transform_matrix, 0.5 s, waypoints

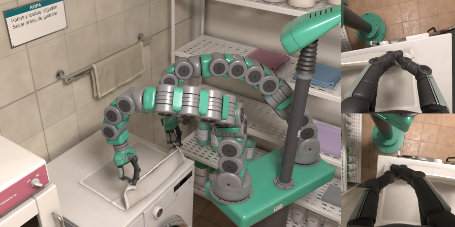R 306 315 978, -28 -11 -95, -51 86 5, 0, tips 0 -5 145, 12 -8 142, -12 9 147. L 206 596 979, -28 -11 -95, -14 99 -7, 0, tips 0 4 145, 12 3 145, -12 -10 147. Camera -899 1138 2051, 71 -46 -53, -55 -84 0
right matrix: -0.812 -0.511 -0.283 0.306 -0.500 0.858 -0.114 0.315 0.302 0.049 -0.952 0.978; gripper: 0.000; thumb: 0.000 -0.005 0.145; index: 0.012 -0.008 0.142; middle: -0.012 0.009 0.147
left matrix: -0.951 -0.139 -0.278 0.206 -0.113 0.988 -0.108 0.596 0.289 -0.071 -0.955 0.979; gripper: 0.000; thumb: 0.000 0.004 0.145; index: 0.012 0.003 0.145; middle: -0.012 -0.010 0.147

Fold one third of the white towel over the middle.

right matrix: -0.800 -0.492 -0.343 0.369 -0.479 0.868 -0.129 0.337 0.361 0.061 -0.931 0.939; thumb: 0.000 0.017 0.131; index: 0.012 -0.017 0.137; middle: -0.012 -0.012 0.137
left matrix: -0.926 -0.161 -0.342 0.267 -0.124 0.984 -0.130 0.622 0.358 -0.078 -0.931 0.938; thumb: 0.000 -0.018 0.131; index: 0.012 0.018 0.135; middle: -0.012 0.010 0.138
